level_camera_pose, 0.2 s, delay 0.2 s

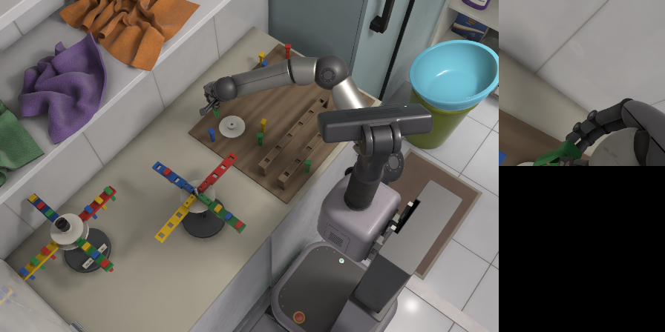R -164 1320 937, 1 100 -1, -49 2 87, 11, tips 13 27 104, 20 51 105, 6 50 105, -8 35 47. Base. Camera 2282, -3 88 47, 100 4 0
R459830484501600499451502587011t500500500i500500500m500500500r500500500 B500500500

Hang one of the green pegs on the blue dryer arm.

R446816451502600497435503576000t501513496i499493498m499493497r500501499
